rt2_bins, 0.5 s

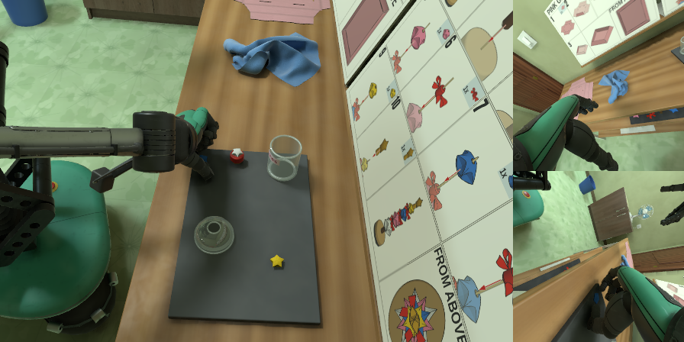R 475 -342 10, 50 1 -86, 1 100 2, 16, tips 17 25 107, 17 68 108, 6 44 74, -10 41 66, -21 39 60. L 431 -8 207, 0 0 -100, -100 0 0, 96, tips 15 12 123, 21 -106 124, 4 -106 125, -13 -107 122, -28 -104 102. Camera 369 -799 538, 26 59 -76, 94 -33 6

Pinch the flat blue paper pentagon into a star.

0 128 129 126 128 129 129 233 128 132 128 129 125 128 128 128 128 128 128 128 128 128 128 128 128 128 128 128 128 0 128 128 128 128 128 128 128 128 128 128 128 128 128 128 128
